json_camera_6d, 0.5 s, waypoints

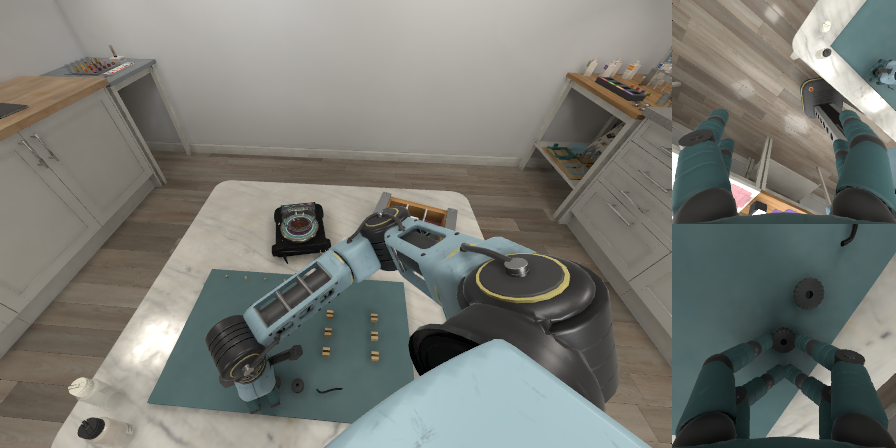R -147 335 554, 1 70 72, 36 67 -65, 19, tips 18 -18 130, 19 17 131, -19 6 127, -19 -5 127. L -480 203 50, 0 70 71, 85 -38 37, 112, tips 19 66 131, 19 -66 131, -19 -66 131, -19 66 131. Base. Head -43 46. Camera 654, 0 -70 -71
{"right": {"position": [-0.147, 0.335, 0.554], "rotation": [0.933, -0.262, 0.247, 0.360, 0.666, -0.653], "gripper": 0.019, "thumb": [0.018, -0.018, 0.130], "index": [0.019, 0.017, 0.131], "middle": [-0.019, 0.006, 0.127], "ring": [-0.019, -0.005, 0.127]}, "left": {"position": [-0.480, 0.203, 0.050], "rotation": [-0.530, -0.607, 0.592, 0.848, -0.377, 0.373], "gripper": 0.112, "thumb": [0.019, 0.066, 0.131], "index": [0.019, -0.066, 0.131], "middle": [-0.019, -0.066, 0.131], "ring": [-0.019, 0.066, 0.131]}, "base": [0.000, 0.000, 0.000], "head": [-0.750, 0.795]}

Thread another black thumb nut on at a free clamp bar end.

{"right": {"position": [-0.139, 0.267, 0.501], "rotation": [0.936, -0.256, 0.241, 0.351, 0.668, -0.656], "gripper": 0.004, "thumb": [0.018, -0.001, 0.123], "index": [0.019, -0.013, 0.115], "middle": [-0.019, -0.009, 0.118], "ring": [-0.019, 0.010, 0.118]}, "left": {"position": [-0.480, 0.203, 0.050], "rotation": [-0.530, -0.607, 0.592, 0.848, -0.376, 0.374], "gripper": 0.112, "thumb": [0.019, 0.066, 0.131], "index": [0.019, -0.066, 0.131], "middle": [-0.019, -0.066, 0.131], "ring": [-0.019, 0.066, 0.131]}, "base": [0.000, 0.000, 0.000], "head": [-0.750, 0.794]}
